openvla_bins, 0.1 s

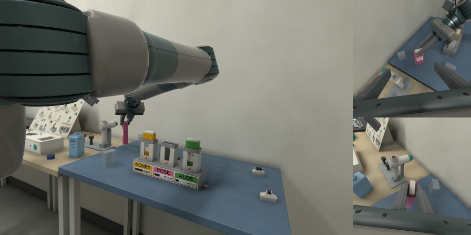R -271 26 1019, -37 48 79, 90 0 43, 23. L -425 -80 1005, 70 66 27, 23 15 -96, 128. Base. Camera 1130, 7 -99 -14

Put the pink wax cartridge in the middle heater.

138 118 116 129 121 127 28 128 128 128 128 128 128 255 128 128 128
